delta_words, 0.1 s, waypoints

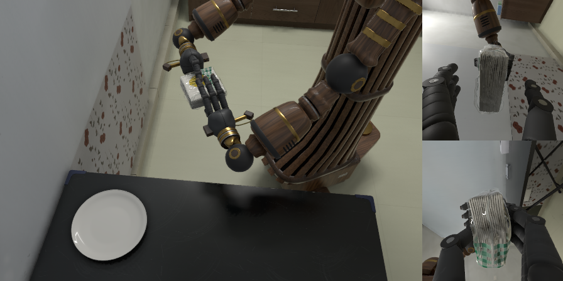R -27 818 798, 27 -4 -96, 5 100 -3, 27, tips 0 -22 144, 23 22 147, 0 23 146, -23 23 147. L -3 817 740, -37 0 93, 3 100 1, 125, tips 0 71 146, 23 -70 147, 0 -71 147, -23 -70 147. Camera 1713, 1 82 58, 100 -1 0

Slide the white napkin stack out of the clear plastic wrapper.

R right 1 near 1 tipaway 0 close 14t500516494i500490497m500491498r500490497 L left 1 down 1 open 1t500504498i500497499m500498499r500497499
